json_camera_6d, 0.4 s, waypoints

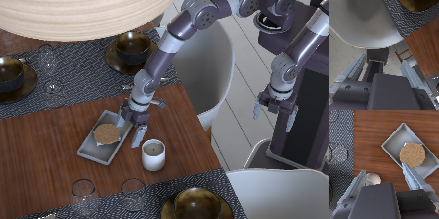R -125 82 1855, -31 76 57, -54 -63 56, 94. L 334 34 1691, -2 68 73, -89 -35 30, 94. Camera 1530, 2 -69 -73
{"right": {"position": [-0.125, 0.082, 1.855], "rotation": [-0.785, 0.135, -0.605, -0.539, -0.632, 0.557], "gripper": 0.094}, "left": {"position": [0.334, 0.034, 1.691], "rotation": [-0.461, 0.641, -0.613, -0.887, -0.347, 0.305], "gripper": 0.094}}

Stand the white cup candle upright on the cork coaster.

{"right": {"position": [-0.057, 0.112, 1.835], "rotation": [-0.746, 0.269, -0.609, -0.630, -0.578, 0.518], "gripper": 0.094}, "left": {"position": [0.333, 0.034, 1.691], "rotation": [-0.461, 0.641, -0.613, -0.887, -0.347, 0.305], "gripper": 0.094}}
